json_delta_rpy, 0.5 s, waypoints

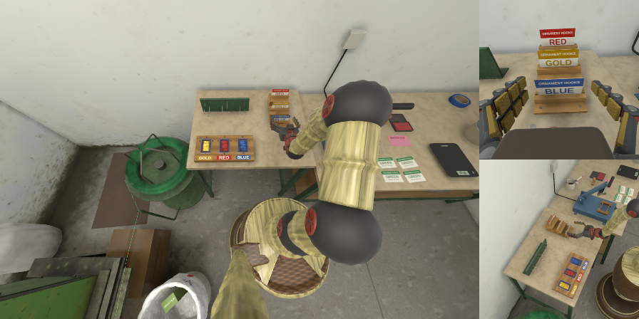R 624 -128 880, 94 -8 -33, -9 -100 0, 114. Base. Camera 36 184 1608, 44 -4 -90, -10 -99 0

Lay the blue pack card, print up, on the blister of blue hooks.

{"arm": {"position": {"x": 28.6, "y": -2.5, "z": -11.0}, "rotation": {"roll": 0.0, "pitch": 0.2, "yaw": 0.0}}}
